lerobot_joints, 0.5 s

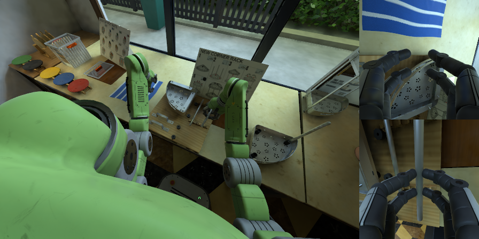R joints -24 2 66 49 142 134 -107, 532 56 97, 10 25 -96, -6 -96 -26, 6, tips 19 -10 146, 18 12 146, -18 11 147, -18 -10 146. L joints 29 -24 89 61 142 116 -59, 521 438 177, 47 25 -85, 86 7 50, 27, tips 18 21 147, 18 -21 147, -18 -21 147, -18 21 147. Torso joints 604. Base. Camera 95 32 676, 47 24 -85, 45 -89 0
{"right_j1.pos": -24.1, "right_j2.pos": 2.5, "right_j3.pos": 65.8, "right_j4.pos": 48.9, "right_j5.pos": 141.8, "right_j6.pos": 133.5, "right_j7.pos": -107.1, "right_grip.pos": 4, "right_thumb_x.pos": 18.5, "right_thumb_y.pos": -9.9, "right_thumb_z.pos": 146.0, "right_index_x.pos": 18.4, "right_index_y.pos": 11.6, "right_index_z.pos": 145.7, "right_middle_x.pos": -18.4, "right_middle_y.pos": 11.4, "right_middle_z.pos": 146.6, "right_ring_x.pos": -18.4, "right_ring_y.pos": -10.4, "right_ring_z.pos": 145.7, "left_j1.pos": 28.9, "left_j2.pos": -23.9, "left_j3.pos": 89.2, "left_j4.pos": 61.3, "left_j5.pos": 142.0, "left_j6.pos": 115.8, "left_j7.pos": -59.2, "left_grip.pos": 21, "left_thumb_x.pos": 18.4, "left_thumb_y.pos": 21.4, "left_thumb_z.pos": 146.7, "left_index_x.pos": 18.4, "left_index_y.pos": -21.2, "left_index_z.pos": 146.6, "left_middle_x.pos": -18.4, "left_middle_y.pos": -21.2, "left_middle_z.pos": 146.6, "left_ring_x.pos": -18.4, "left_ring_y.pos": 21.2, "left_ring_z.pos": 146.6, "t1.pos": 603.8, "forward.pos": 0.0, "left.pos": 0.0, "turn_left.pos": 0.0}

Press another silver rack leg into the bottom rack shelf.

{"right_j1.pos": -31.1, "right_j2.pos": -12.0, "right_j3.pos": 79.5, "right_j4.pos": 54.7, "right_j5.pos": 116.0, "right_j6.pos": 138.2, "right_j7.pos": -102.0, "right_grip.pos": 0, "right_thumb_x.pos": 18.5, "right_thumb_y.pos": 18.5, "right_thumb_z.pos": 128.3, "right_index_x.pos": 18.4, "right_index_y.pos": -27.8, "right_index_z.pos": 118.6, "right_middle_x.pos": -18.4, "right_middle_y.pos": -30.5, "right_middle_z.pos": 116.4, "right_ring_x.pos": -18.4, "right_ring_y.pos": 28.6, "right_ring_z.pos": 118.8, "left_j1.pos": 28.9, "left_j2.pos": -23.8, "left_j3.pos": 89.1, "left_j4.pos": 61.2, "left_j5.pos": 142.0, "left_j6.pos": 115.7, "left_j7.pos": -59.1, "left_grip.pos": 21, "left_thumb_x.pos": 18.4, "left_thumb_y.pos": 21.3, "left_thumb_z.pos": 146.7, "left_index_x.pos": 18.4, "left_index_y.pos": -21.4, "left_index_z.pos": 146.8, "left_middle_x.pos": -18.4, "left_middle_y.pos": -21.4, "left_middle_z.pos": 146.8, "left_ring_x.pos": -18.4, "left_ring_y.pos": 21.4, "left_ring_z.pos": 146.8, "t1.pos": 603.8, "forward.pos": 0.2, "left.pos": 0.1, "turn_left.pos": 0.0}
